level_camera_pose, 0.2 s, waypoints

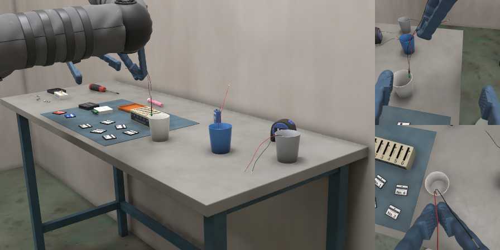R -143 229 1367, 24 88 40, 86 0 -51, 0. L -275 231 1452, 64 46 -61, -73 15 -66, 124. Camera 1296, -1 27 96, 100 4 0
R464557592524588540586500449000 L431558613564546439427515434124

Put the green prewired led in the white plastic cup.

R468561595524588540586500449000
